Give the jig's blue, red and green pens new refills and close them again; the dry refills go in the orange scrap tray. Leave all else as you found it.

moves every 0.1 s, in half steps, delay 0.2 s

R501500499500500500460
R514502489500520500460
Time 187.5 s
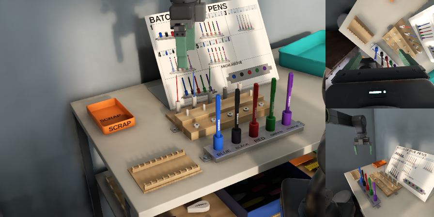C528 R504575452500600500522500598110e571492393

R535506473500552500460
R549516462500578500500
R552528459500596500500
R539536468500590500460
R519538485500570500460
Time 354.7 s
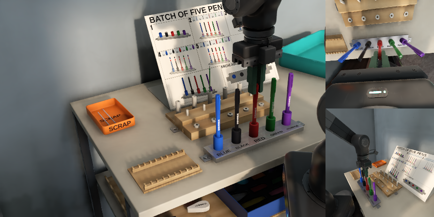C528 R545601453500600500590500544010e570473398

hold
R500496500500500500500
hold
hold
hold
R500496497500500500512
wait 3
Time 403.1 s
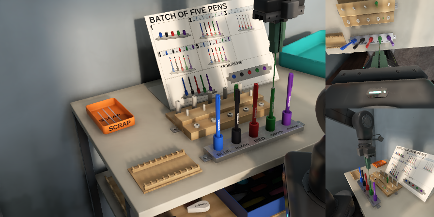C528 R557580459500600500590500544003e580473384

R499570499
R500558497
R501544499
R501524499
hold
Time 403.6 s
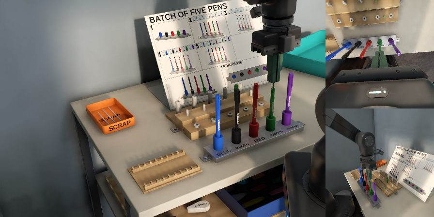C528 R557599459500600500590500544003e573473398

hold
hold
R499500499500500500515
hold
hold
hold
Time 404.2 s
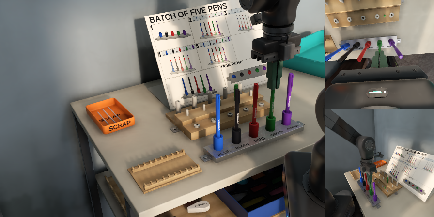C528 R557602459500600500590500544003e571473400

hold
hold
R500496500
R500478500
R499464501500496500500
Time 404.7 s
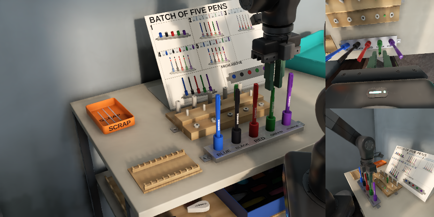C528 R557602459500600500590500544018e571473400

R497466514500474500500
R492480532500450500500
R487506556500430500500
R484532576500418500500
R484550579500410500500
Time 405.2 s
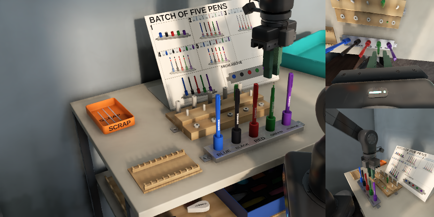C528 R556595464500600500575500566018e573473398

R484562570500404500500
R489574555501402501500
R492582541501404501500
R495578524503416500500
R497570508503432500500
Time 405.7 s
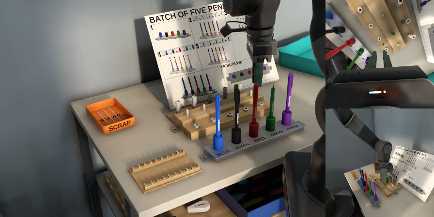C528 R553612483500600499496501600018e561480425

R500558500501460501500
R500546497
R500524497
R500506497
hold
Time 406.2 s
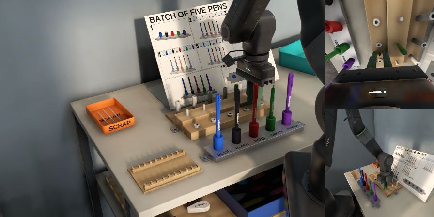C528 R552629486500600499456501590018e554488441

hold
hold
hold
R501498499
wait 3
R500498497501500499489
hold
R500500497500500500500
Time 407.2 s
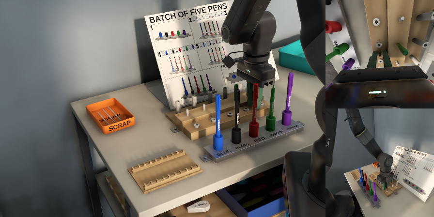C528 R552629486500600500456500590018e554489442

hold
hold
hold
R500492500
R500480500
